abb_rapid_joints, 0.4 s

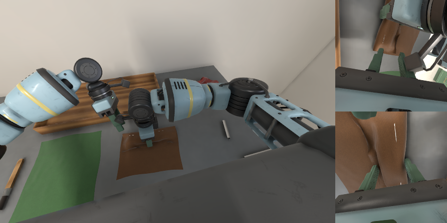R joints 94 14 -88 99 73 -90 -5, 420 -1 14, 0 1 -100, 100 0 0, 61. L joints 94 26 -73 86 102 -101 -26, 452 89 95, -42 -20 -88, -90 1 43, 36. Torso joints 451. Base. Head -14 52. Camera 160 -19 499, 60 -15 -78, -25 -97 0
T_ROB_R: MoveAbsJ [93.9,14.5,-88.4,99.5,73.1,-89.6,-5.2], vmax, fine, tool0;
T_ROB_R: g_MoveTo 61.3;
T_ROB_L: MoveAbsJ [93.8,25.9,-72.8,86.2,102.0,-100.5,-26.4], vmax, fine, tool0;
T_ROB_L: g_MoveTo 36.0;
Set_torso [451.4];
Set_base [0.0,0.0,0.0];
Set_head [-14.3,51.6];

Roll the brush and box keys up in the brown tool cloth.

T_ROB_R: g_MoveTo 55.3;
Set_base [-0.3,0.0,0.0];
